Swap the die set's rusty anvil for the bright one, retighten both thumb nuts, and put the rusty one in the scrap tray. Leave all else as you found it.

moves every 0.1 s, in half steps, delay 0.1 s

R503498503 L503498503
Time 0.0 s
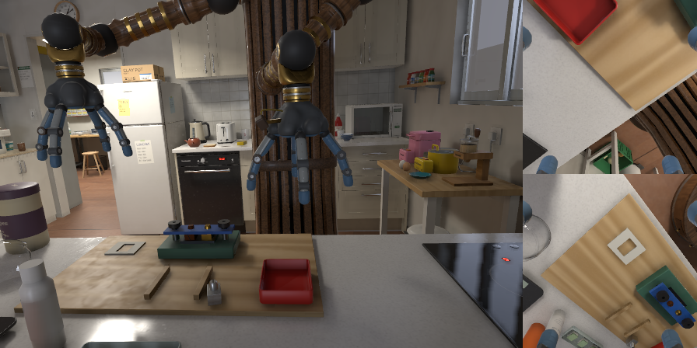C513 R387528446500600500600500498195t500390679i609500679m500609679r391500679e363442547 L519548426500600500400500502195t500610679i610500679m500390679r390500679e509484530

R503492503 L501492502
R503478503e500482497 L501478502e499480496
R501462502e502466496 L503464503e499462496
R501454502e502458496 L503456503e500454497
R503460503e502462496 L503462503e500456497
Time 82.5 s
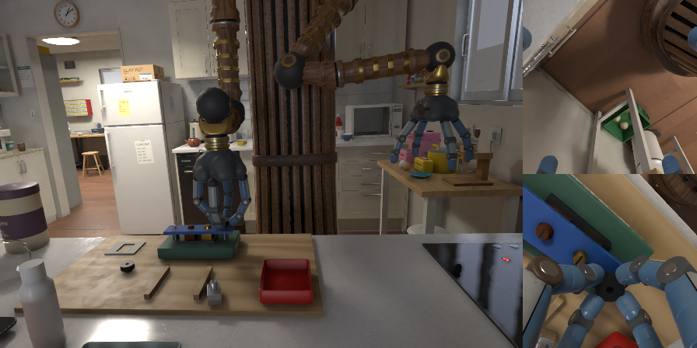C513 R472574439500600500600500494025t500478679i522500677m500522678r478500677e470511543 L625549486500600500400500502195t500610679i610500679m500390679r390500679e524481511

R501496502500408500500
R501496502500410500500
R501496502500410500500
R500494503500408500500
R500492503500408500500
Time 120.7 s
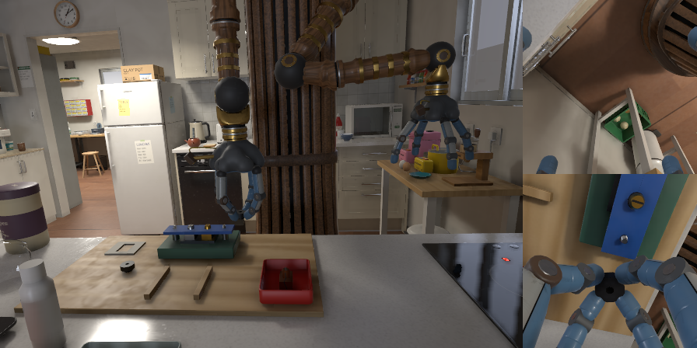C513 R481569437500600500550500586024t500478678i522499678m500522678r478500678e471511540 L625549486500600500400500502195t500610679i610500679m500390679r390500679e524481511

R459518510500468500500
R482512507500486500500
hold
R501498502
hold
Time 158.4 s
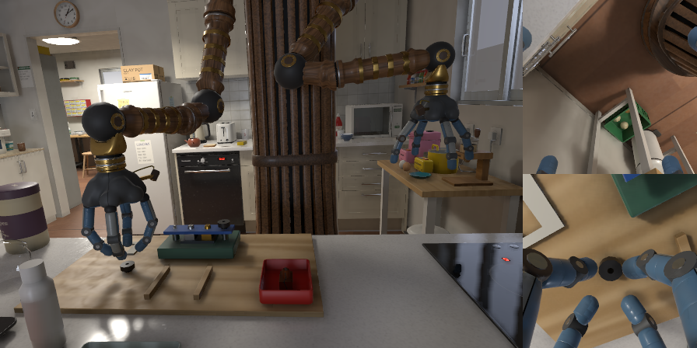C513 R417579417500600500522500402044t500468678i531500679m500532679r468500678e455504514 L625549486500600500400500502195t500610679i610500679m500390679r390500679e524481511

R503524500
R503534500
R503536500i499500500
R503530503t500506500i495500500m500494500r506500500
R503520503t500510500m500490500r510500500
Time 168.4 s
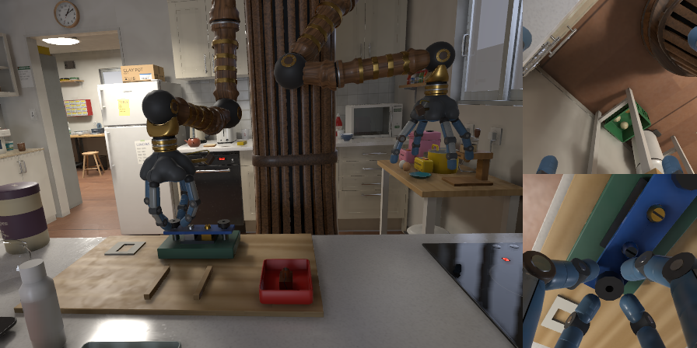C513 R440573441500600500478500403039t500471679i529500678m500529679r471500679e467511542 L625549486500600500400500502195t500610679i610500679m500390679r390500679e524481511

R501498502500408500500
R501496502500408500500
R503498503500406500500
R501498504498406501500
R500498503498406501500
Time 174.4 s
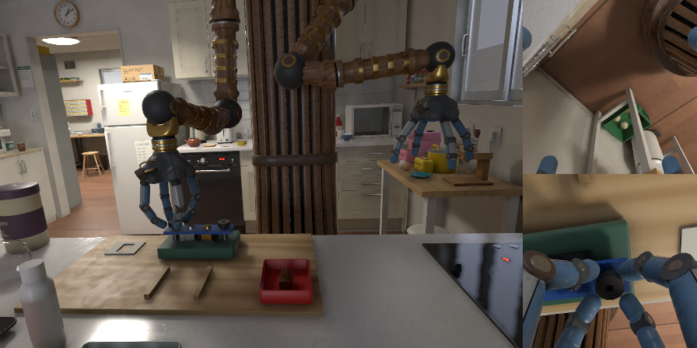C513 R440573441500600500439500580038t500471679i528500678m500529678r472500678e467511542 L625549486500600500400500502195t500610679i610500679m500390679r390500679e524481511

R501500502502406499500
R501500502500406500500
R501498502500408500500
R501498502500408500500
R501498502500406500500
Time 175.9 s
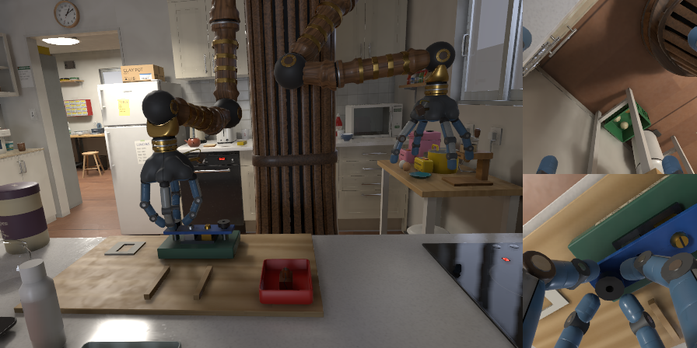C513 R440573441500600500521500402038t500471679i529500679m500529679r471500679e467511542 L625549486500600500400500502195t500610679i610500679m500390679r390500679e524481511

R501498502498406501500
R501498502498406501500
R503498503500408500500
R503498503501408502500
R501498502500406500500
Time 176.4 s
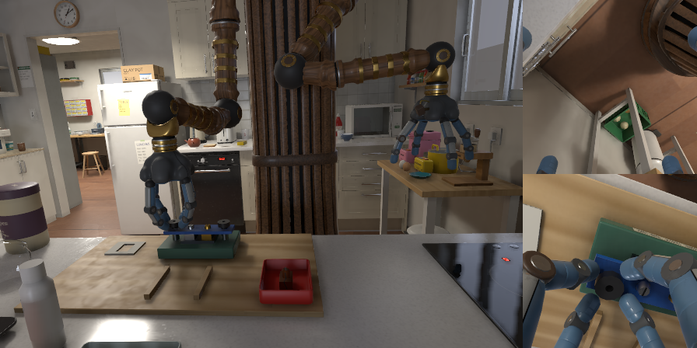C513 R440573441500600500589500455038t500471679i529500679m500529679r471500679e467511542 L625549486500600500400500502195t500610679i610500679m500390679r390500679e524481511

R501498502500406500500
R501498502498406501500
R503498503498406501500
R503498503500406500500t500502501i497500500m500497500r504500500
R501500502500408500500t500504501i495500500m500494500r506500500
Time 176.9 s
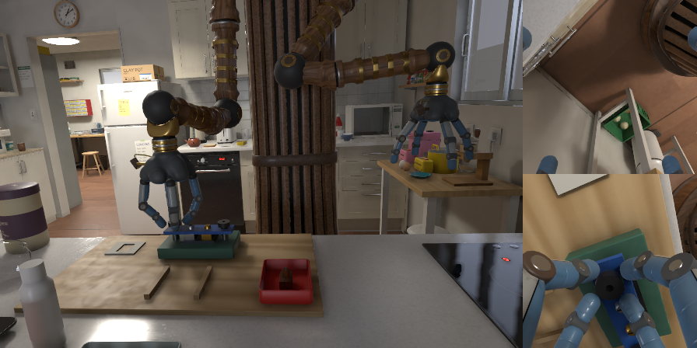C513 R440573441500600500590500543038t500471679i529500679m500529679r471500679e467511542 L625549486500600500400500502195t500610679i610500679m500390679r390500679e524481511

R501502502500410500500t500505500i495500500r506500500
R501500502500438500500t500502499i498500499m500498499r502500499
R501498502498476501500t500505498i493500497m500493497r507500497
Rt500509496i487500494m500487494r513500494
Rt500513494i482500491m500482491r519500491
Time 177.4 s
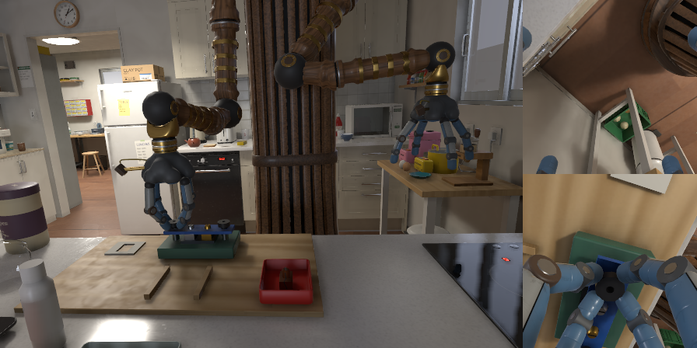C513 R440574441500600500555500584026t500477678i523500678m500523678r477500678e467511542 L625549486500600500400500502195t500610679i610500679m500390679r390500679e524481511

R501498502500504500500
R501498502500532500500r517501491
R503496503500570500500t500510495i484500492m500484492r516500491
R501496504500590500500i485501492m500485492
R500498503500594500500r515500492
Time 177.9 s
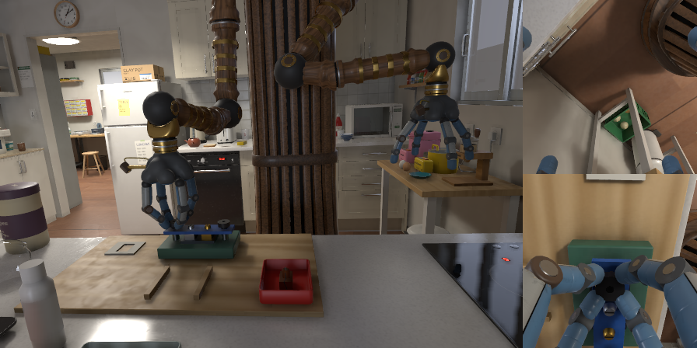C513 R440574441500600500580500559024t500478678i522499678m500522678r479500678e467511542 L625549486500600500400500502195t500610679i610500679m500390679r390500679e524481511

R503498503500594500500t500509495i486501493m499486493
R503496503500594500500r514500492
R503498503500594500500
R503498503500594500500
R503498503500594500500
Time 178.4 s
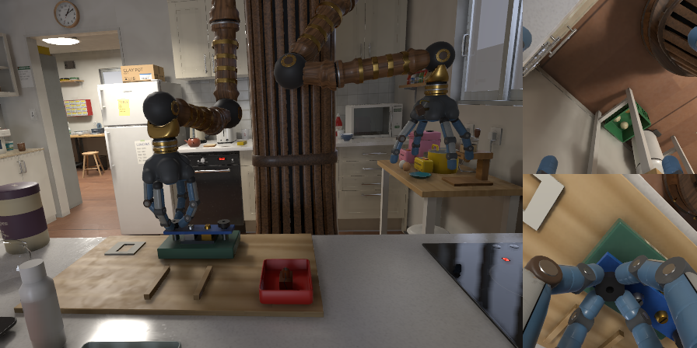C513 R440574441500600500596500474024t500478678i522499678m500522678r478500678e467511542 L624549486500600500400500502195t500610679i610500679m500390679r390500679e524481511

R503498503500594500500t500510495i485501492m500485492r516500492
R503496503500594500500
R503498503500594500500
R503498503500594500500
R503496503500594500500
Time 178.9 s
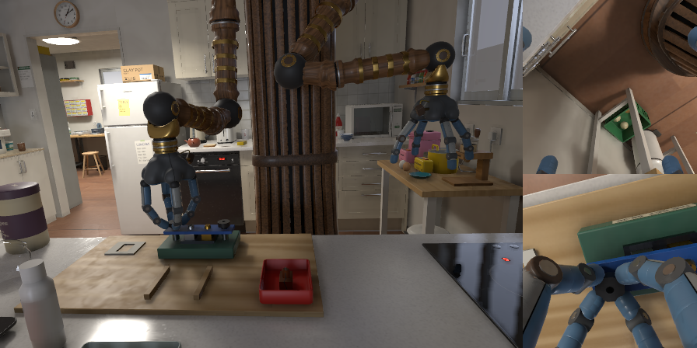C513 R440574441499600500539500408024t500478678i522500678m500522678r478500678e467511542 L624549486500600500400500502195t500610679i610500679m500390679r390500679e524481511

R503498503500594500500
R501498502499594498500
R501496502499594498500
R503498503500594500500
R503498503500594500500
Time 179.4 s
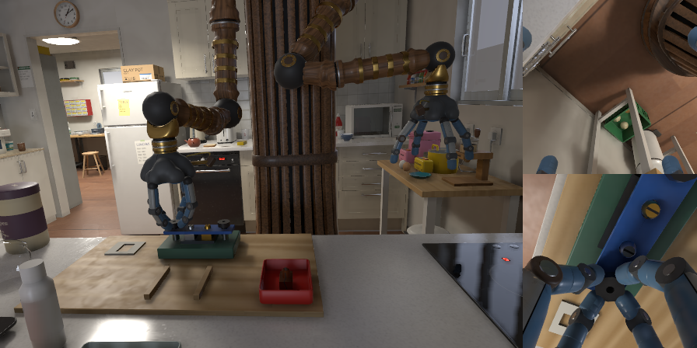C513 R440574441500600500452500412024t500478678i522500678m500522678r478500678e467511542 L625549486500600500400500502195t500610679i610500679m500390679r390500679e524481511

R501498502500594500500
R501498502500594500500
R501498502500594500500
R501498502500594500500
R501498502500594500500
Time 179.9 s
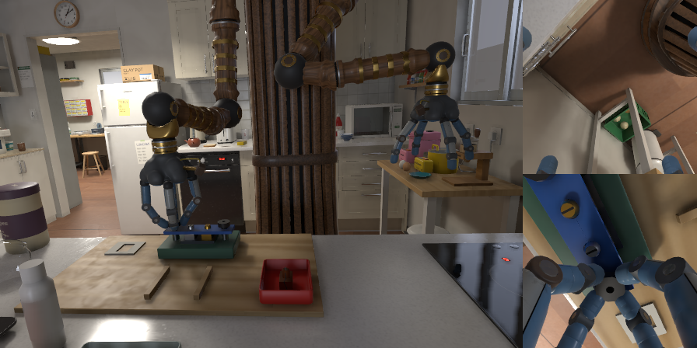C513 R440574441500600501401500483024t500478678i522499678m500522678r479500678e467511542 L625549486500600500400500502195t500610679i610500679m500390679r390500679e524481511

R501498502498594501500
R503498503498594501500i486502493m499485492r515499492
R501498502500594500500
R501498502500594500500
R501498502500594500500t500506497i490501495m499490495r510499495
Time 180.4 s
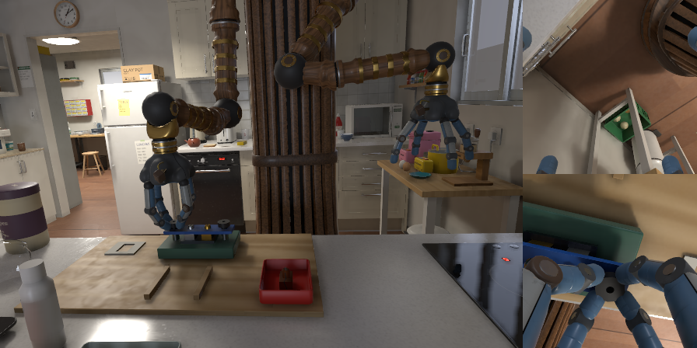C513 R440574441500600501426500567024t500478678i522500678m500522678r478500678e467511542 L625549486500600500400500502195t500610679i610500679m500390679r390500679e524481511

R501498502500594500500t500501499i498500499m500498499r503500499
R503498503498586501500t500499500i501500500m500501500r499500500
R503498503498554501500t500499500i501500500m500501500r499500500
Rt500498500i502500500m500502500r498500500
R501498502500502500500t500498500i502500500m500502500r498500500
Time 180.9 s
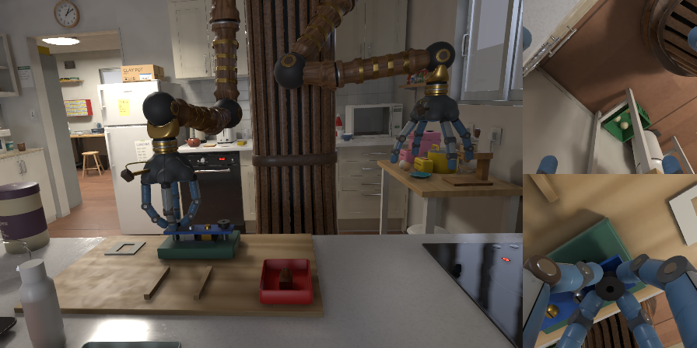C513 R440574441500600500485500599028t500476679i524499678m500524679r477500679e467511542 L625549486500600500400500502195t500610679i610500679m500390679r390500679e524481511

Rt500496500i504501500m500504500r496500500
Rr496500500
R501498502500496500500m500503500r496500500
R501496502500468500500t500499500m500502500
R501492502500430500500t500499500i501500500
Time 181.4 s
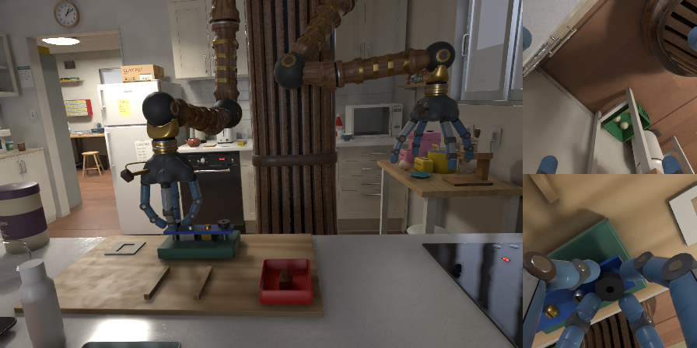C513 R440574441500600500481500598036t500472679i528500678m500528679r472500679e467511542 L625549486500600500400500502195t500610679i610500679m500390679r390500679e524481511

R501492502500410500500
R501496502500406500500
R503498503500406500500
R503498503500406500500
R501498502500406500500
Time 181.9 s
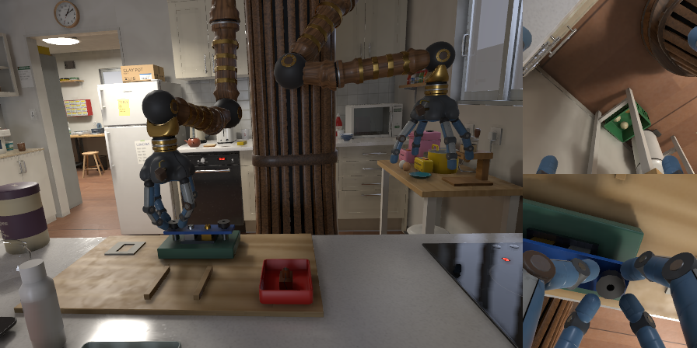C513 R440573441500600500414500550038t500471679i529500678m500529679r471500679e467511542 L625549486500600500400500502195t500610679i610500679m500390679r390500679e524481511

R501498502500406500500
R500498503500406500500
R500498503500406500500
R501500502500408500500
R501500502500408500500
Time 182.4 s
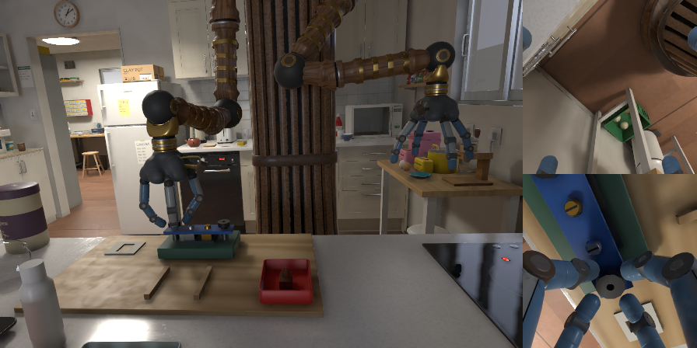C513 R440573441500600500407500463038t500471679i529500678m500529679r471500679e467511542 L625549486500600500400500502195t500610679i610500679m500390679r390500679e524481511

R501498502500406500500
R501496502500406500500
R501498502500406500500
R501498502500406500500
R503498503500406500500
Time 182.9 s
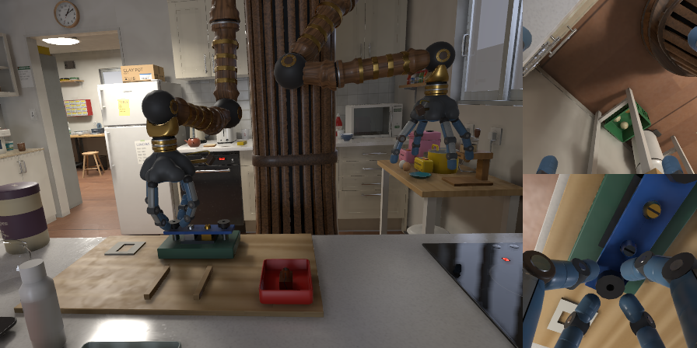C513 R440573441500600500471500404038t500471679i529500678m500529679r471500679e467511542 L625549486500600500400500502195t500610679i610500679m500390679r390500679e524481511

R504498502500406500500
R501498502500406500500
R501498502500406500500
R501498502498406501500
R501498502498408501500
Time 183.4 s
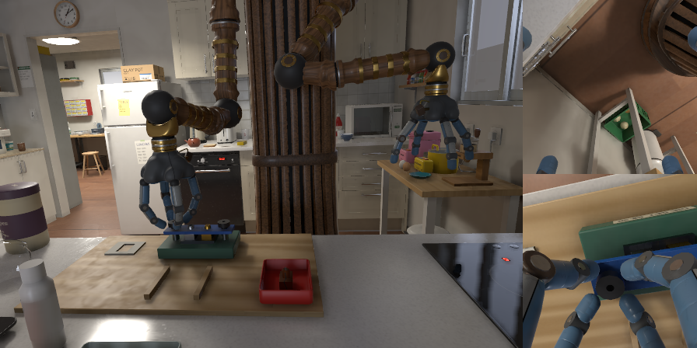C513 R440573441500600500557500418038t500471679i529500678m500529679r471500679e467511542 L625549486500600500400500502195t500610679i610500679m500390679r390500679e524481511

R503498503500408500500
R503498503500406500500
R501498502498406501500
R501498502498406501500
R503498503501406502500
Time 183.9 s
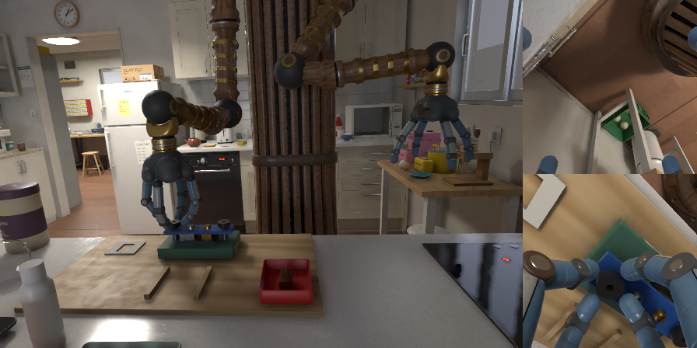C513 R440573441500600499600500494038t500471679i529500678m500529679r471500679e467511542 L625549486500600500400500502195t500610679i610500679m500390679r390500679e524481511

R503498503501406502500
R501500502500406500500t500503500i497500500m500497500r504500500
R501502502500406500500t500504500i496500500m500496500r505500500
R501504502500414500500t500504500i496500500m500496500r505500500
R501502502498446501500t500504500i496500500m500495500r505500500
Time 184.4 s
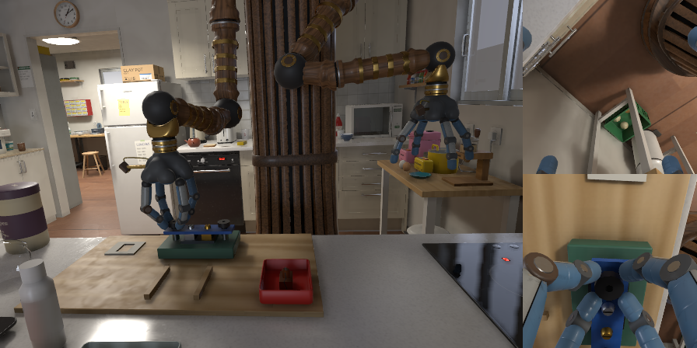C513 R440574441500600500567500574032t500474679i526500679m500526679r474500679e467511542 L625549486500600500400500502195t500610679i610500679m500390679r390500679e524481511

Rt500501500i499500499m500498499r502500499
Rt500504498i493500497m500493497r508500496
Rt500507496i489500494m500489494r512500493
R501498502500508500500
R501496502500540500500
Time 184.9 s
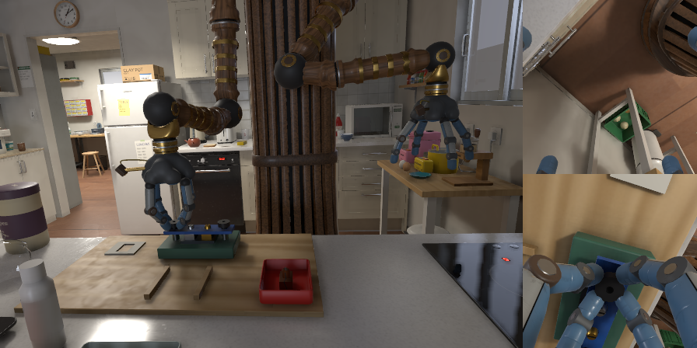C513 R440575441500600500556500583025t500477678i522500677m500522678r478500678e467511542 L625549486500600500400500502195t500610679i610500679m500390679r390500679e524481511

R501496502500576500500i491500496r511500495
R501496502500592500500t500507497i489501495m499489495r512500494
R501496502500594500500t500508496i487501494m499487493r514500493
R501496502500594500500t500509495i486501493m499485492r516500492
R503496503500594500500
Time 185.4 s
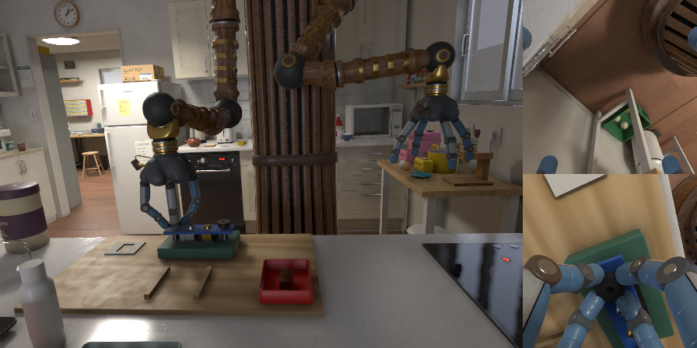C513 R440575441500600500597500524025t500478678i522500677m500522678r478500678e467511542 L625549486500600500400500502195t500610679i610500679m500390679r390500679e524481511

R503496503500594500500
R503496503500594500500
R503496503500594500500
R503496503500594500500
R501496502500594500500
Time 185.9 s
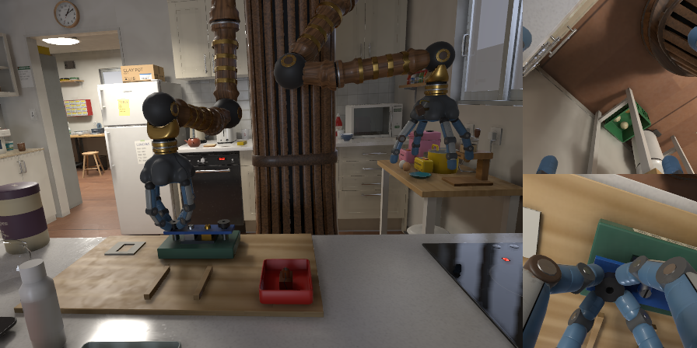C513 R440575441500600500579500438024t500478677i522500677m500522678r478500678e467511542 L624549486500600500400500502195t500610679i610500679m500390679r390500679e524481511

R501496502500594500500
R503496503500594500500
R503496503500594500500
R503496503500594500500
R503496503500594500500i486501492r516499491
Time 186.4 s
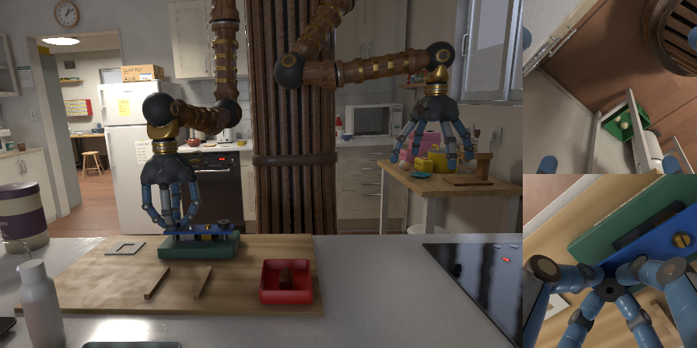C513 R440575441500600500501500400024t500478677i522500677m500522678r478500678e467511542 L624549486500600500400500502195t500610679i610500679m500390679r390500679e524481511

R503496503500594500500
R503496503500594500500
R503496503500594500500
R503496503500594500500
R503496503500592500500
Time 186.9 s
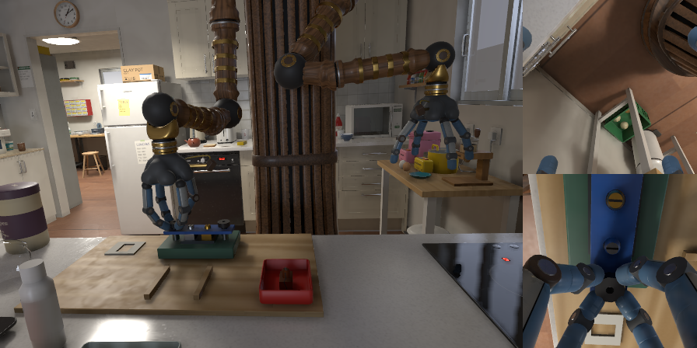C513 R440575441500600500422500438024t500478677i522500677m500522678r478500678e467511542 L624549486500600500400500502195t500610679i610500679m500390679r390500679e524481511

R503496503500592500500
R503496503500594500500
R501496502500594500500
R501496502500594500500
R503496503500594500500
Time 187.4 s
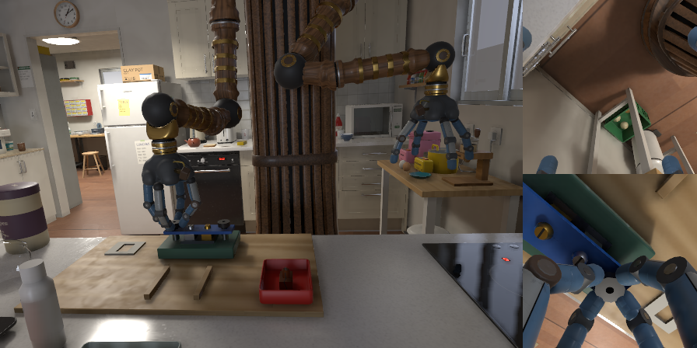C513 R440575441500600501402500522024t500478677i522500677m500522677r478500678e467511542 L624549486500600500400500502195t500610679i610500679m500390679r390500679e524481511

R503496503498594501500
R501496502498594501500m498486492r515499492
R501496502500594500500t500505498i492500496m499492496r509499496
R501496502500594500500t500501500i499500500m500499500r501500500
R503496503500582500500t500499500i501500500m500501500r499500500
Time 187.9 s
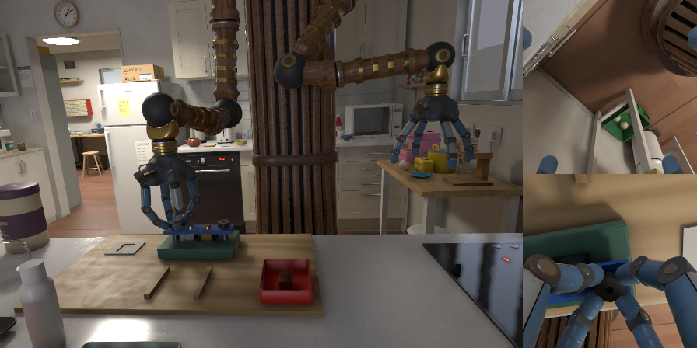C513 R440575441500600500457500590025t500477678i522500677m500522678r478500678e467511542 L625549486500600500400500502195t500610679i610500679m500390679r390500679e524481511

R503496503500546500500t500499500i502500500m500502500
R501498502500514500500t500498499i502501499m500502499r498500499
Rt500498499i502501499m500503499r498500499
Rm500502500
R503496503500488500500t500499500m500502500r497500500
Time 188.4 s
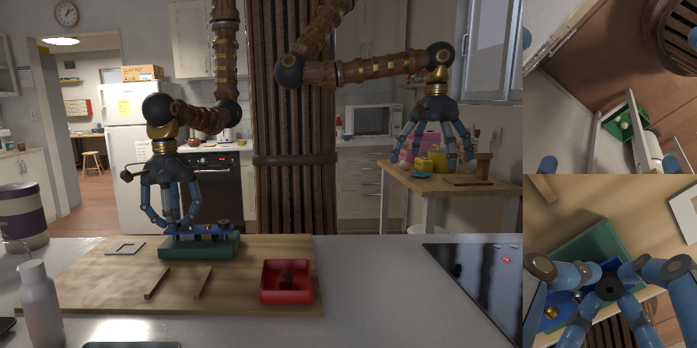C513 R440575441500600500485500599031t500474677i525500677m501525677r475500678e467511542 L625549486500600500400500502195t500610679i610500679m500390679r390500679e524481511

R503494503500452500500t500498501i502500501m500502501r497500501
R501492502500420500500t500498501i502500502m500503501r497500501
R501492502500408500500t500498501i503500502
R501496502500406500500
R501498502500406500500t500499501
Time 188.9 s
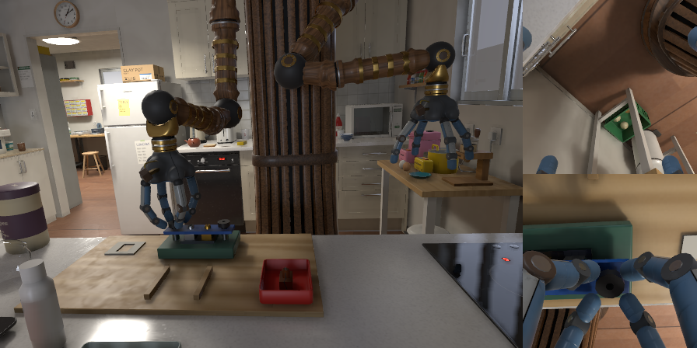C513 R440573441500600500432500573037t500472678i528500679m501528678r472500678e467511542 L625549486500600500400500502195t500610679i610500679m500390679r390500679e524481511

R501498502500406500500
R501498502500406500500r499500500
R501498502500406500500
R501498502500406500500
R501498502500406500500
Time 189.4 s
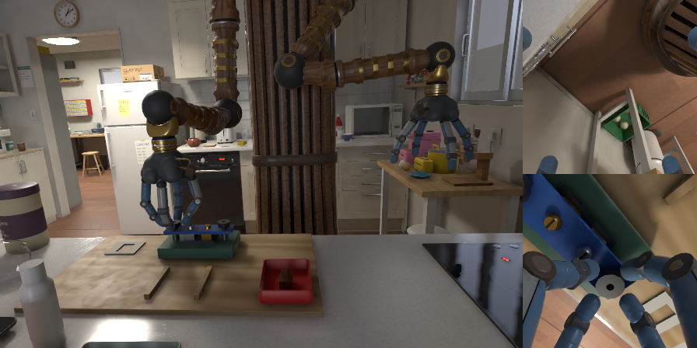C513 R440573441500600501400500491038t500471679i529500679m501528678r471500678e467511542 L625549486500600500400500502195t500610679i610500679m500390679r390500679e524481511

R501498502500406500500
R501498502500406500500
R501498502500408500500
R503498503500408500500
R503498503500406500500
